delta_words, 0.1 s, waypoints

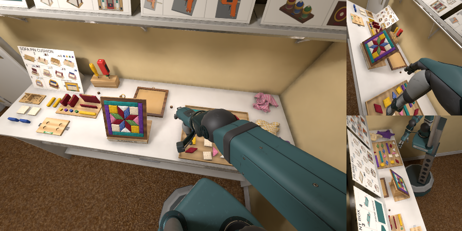R 39 471 237, -1 100 0, -39 0 92, 96, tips 15 -12 123, 21 106 124, 4 106 125. Base. Head 46 58. Camera 821, 0 85 53, 100 0 0

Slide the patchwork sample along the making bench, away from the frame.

R right 0 close 6i497500500m500467494 B500500500 E498500
